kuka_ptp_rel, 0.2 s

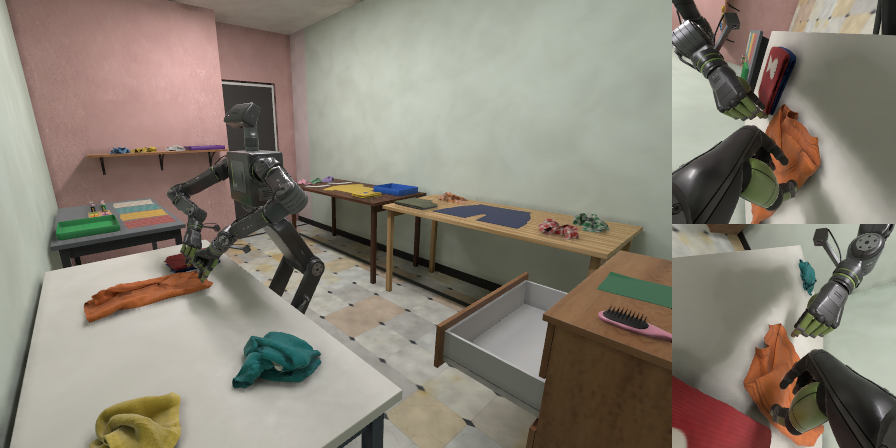R joints 62 25 -101 115 19 -50 14, 380 60 844, 49 -1 -87, 4 100 1, 13, tips 15 27 124, 15 66 125, 6 44 75, -10 40 66, -22 39 60. L joints 53 77 -94 121 70 -15 -57, 372 232 835, 51 0 -86, 0 100 0, 12, tips 15 -27 124, 15 -66 125, 6 -44 75, -10 -40 66, -22 -39 60. Torso joints 457. Base. Camera 652 1493 1370, -58 -77 -27, -80 60 -2

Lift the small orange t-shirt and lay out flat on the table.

R: PTP_REL {A1 -1.80, A2 -0.83, A3 -1.16, A4 -1.39, A5 -4.06, A6 0.46, A7 0.19}
L: PTP_REL {A1 -2.43, A2 -0.68, A3 0.20, A4 -0.85, A5 -4.87, A6 2.26, A7 2.25}
L: GRIP(12.8)
